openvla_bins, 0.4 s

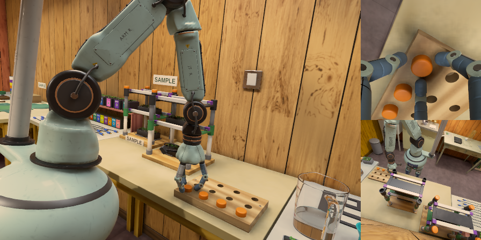R 25 219 746, -8 98 19, 62 -11 78, 42, tips 0 -29 147, 25 15 147, -25 14 147. Base. Camera 401, 8 -98 -19

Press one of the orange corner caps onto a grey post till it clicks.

129 130 129 128 130 128 39 128 134 126 120 123 124 135 124 125 128 128 128
